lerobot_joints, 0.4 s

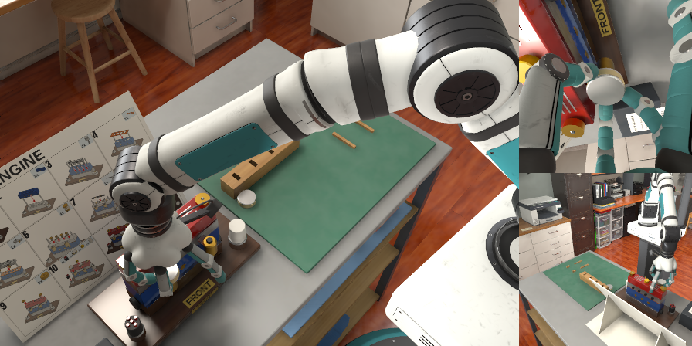R joints -47 35 91 0 53 -67, 456 434 170, 0 0 -100, -42 91 0, 36, tips 0 -26 146, 89 -29 145, 16 22 146, -15 21 147, -89 -29 145. Torso joints 757. Base. Camera 43 588 951, 47 -41 -78, -65 -76 1
{"j1.pos": -47.5, "j2.pos": 35.0, "j3.pos": 91.3, "j4.pos": 0.2, "j5.pos": 53.4, "j6.pos": -67.2, "grip.pos": 23, "thumb_x.pos": 0.0, "thumb_y.pos": -26.0, "thumb_z.pos": 146.1, "index_x.pos": 88.9, "index_y.pos": -29.2, "index_z.pos": 145.2, "middle_x.pos": 15.8, "middle_y.pos": 21.6, "middle_z.pos": 146.1, "ring_x.pos": -15.0, "ring_y.pos": 21.1, "ring_z.pos": 146.5, "little_x.pos": -89.2, "little_y.pos": -28.9, "little_z.pos": 145.3, "t1.pos": 757.3, "forward.pos": 0.0, "left.pos": 0.0, "turn_left.pos": 0.0}

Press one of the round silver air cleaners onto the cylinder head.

{"j1.pos": -47.4, "j2.pos": 36.0, "j3.pos": 91.3, "j4.pos": 0.2, "j5.pos": 52.4, "j6.pos": -67.2, "grip.pos": 14, "thumb_x.pos": 0.0, "thumb_y.pos": -14.8, "thumb_z.pos": 140.7, "index_x.pos": 88.8, "index_y.pos": -29.2, "index_z.pos": 145.2, "middle_x.pos": 10.0, "middle_y.pos": 13.2, "middle_z.pos": 141.5, "ring_x.pos": -8.6, "ring_y.pos": 12.8, "ring_z.pos": 141.8, "little_x.pos": -88.8, "little_y.pos": -28.8, "little_z.pos": 145.4, "t1.pos": 757.3, "forward.pos": 0.0, "left.pos": 0.0, "turn_left.pos": 0.0}
